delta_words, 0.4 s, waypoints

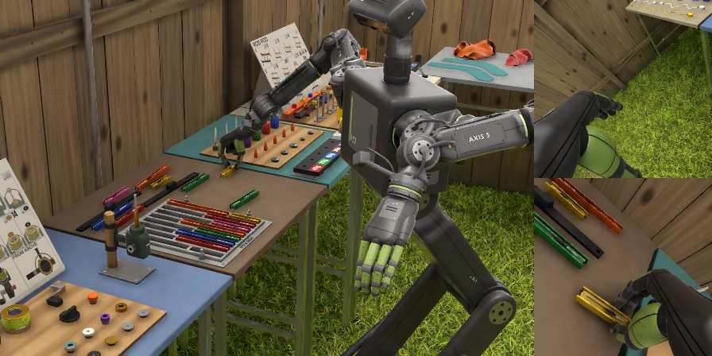R -97 932 2330, 0 100 -1, -93 0 36, 16, tips 15 31 125, 24 62 125, 6 61 126, -10 40 66, -22 39 60. L 205 694 1231, -1 100 0, 54 0 84, 96, tips 15 12 123, 21 -106 124, 4 -106 125, -13 -107 122, -28 -104 102. Base. Camera 1753, 1 39 92, 100 -1 0

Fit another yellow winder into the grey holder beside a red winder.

R right 0 close 16t501512497i499496499m500495497r500500497l501500497 L right 0 tipaway 0 B500500500
